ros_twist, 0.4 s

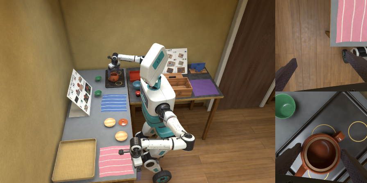R 289 -718 889, 11 -18 -98, -88 -47 -2, 104. L 342 505 1022, 0 0 -100, 0 -100 0, 128. Base. Camera 502 1143 2227, -20 -73 -65, -97 25 0

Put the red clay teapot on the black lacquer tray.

right_twist: {linear: {x: 0.001, y: -0.001, z: -0.003}, angular: {x: 0.00, y: 0.00, z: 0.00}}
right_gripper: {position: 0.128}
left_twist: {linear: {x: 0.000, y: 0.000, z: 0.000}, angular: {x: 0.00, y: 0.00, z: 0.00}}
left_gripper: {position: 0.128}
cmd_vel: {linear: {x: 0.000, y: 0.000}, angular: {z: 0.000}}
